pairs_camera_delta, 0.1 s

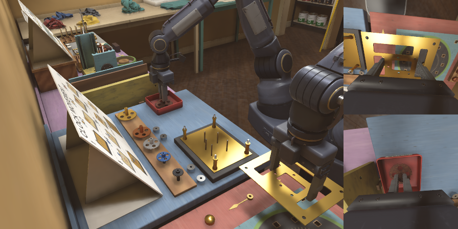R -33 -69 1042, 6 83 55, 49 46 -74, 11. L 264 142 574, 5 83 55, 50 46 -74, 88. Base. Camera 553, -5 -83 -55

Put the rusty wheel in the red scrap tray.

R: position x=+0 y=+0 z=+1 grip=+15 | L: position x=+0 y=-1 z=-1 grip=-10 | base forward=+0 left=+0 turn_left=+0.0
